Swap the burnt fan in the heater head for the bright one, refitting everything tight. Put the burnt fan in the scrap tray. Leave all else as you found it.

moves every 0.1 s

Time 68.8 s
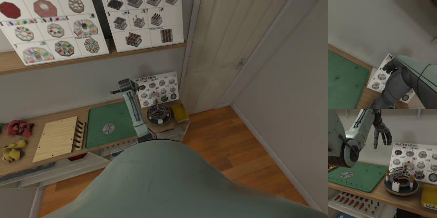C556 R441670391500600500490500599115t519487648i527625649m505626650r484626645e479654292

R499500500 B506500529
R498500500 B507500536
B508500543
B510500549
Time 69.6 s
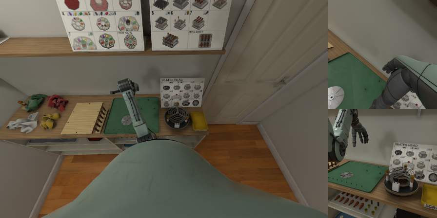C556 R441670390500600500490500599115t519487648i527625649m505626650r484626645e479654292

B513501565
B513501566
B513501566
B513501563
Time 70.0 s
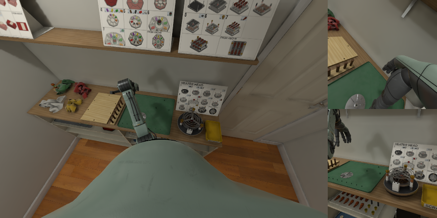C556 R441670390500600500490500599115t519487648i527625649m505626650r484626645e479654292

B512501560
B511501556
B510501552
B509501547
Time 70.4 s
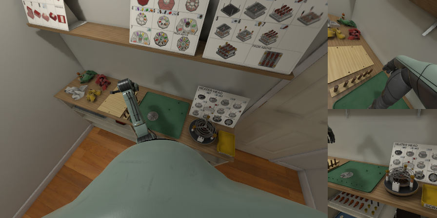C556 R441670390500600500490500599115t519487648i527625649m505626650r484626645e479654292

R501500500 B508501540
B506500533
B505500525
B503500517
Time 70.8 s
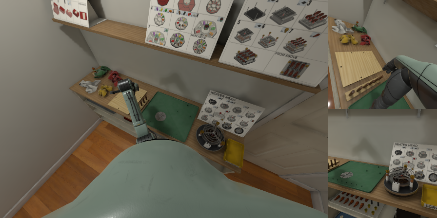C556 R441670390500600500490500599115t519487648i527625649m505626650r484626645e480654292

R502499500 B502500509
hold
hold
hold
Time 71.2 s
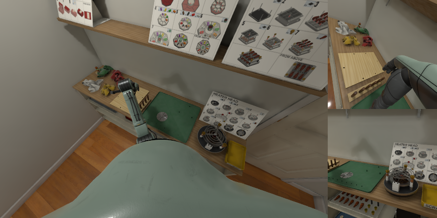C556 R441670391500600500490500599115t519487648i527625649m505626650r484626645e479654292

hold
Ri501500500r500490501
Ri502500500m502500500r500456495
Ri503500500r502427464
Rm503500500r503438441
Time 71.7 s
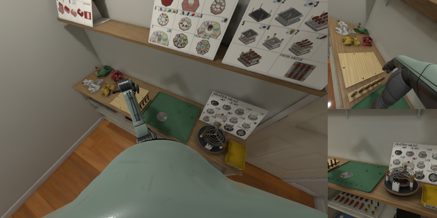C556 R441670391500600500490500599115t519487648i529625649m507626650r484578637e480654292

Rr503470447
Rm501500500r501494472
Rr500500489
Rr500501494
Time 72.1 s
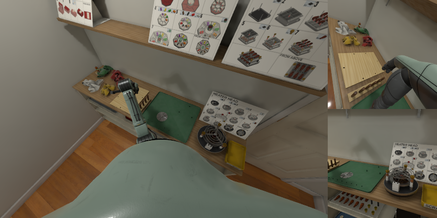C556 R441670391500600500490500599115t519487647i530625649m508626650r486548583e480654292

R504501498500502500500t500503501i500494501m500497500
R511502495500505500500t500507501i500491501m500493500r500500499
R521504491500509500500t500510501i500489500m500490500
R532506486500514500500t500510500i500490500m500489500
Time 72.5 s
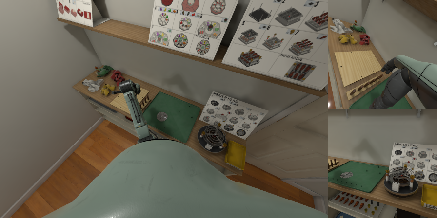C556 R446671389500600500497500600104t520494649i530615650m508619650r486548580e481656290

R541509481500518500500t500510500i500490500m500489500
R547510478500522500500t500510500i500490500m500489500
R550510477499523499500t500511500i500489500m500489500
R551510477499523499500t500511500i500489500m500489500
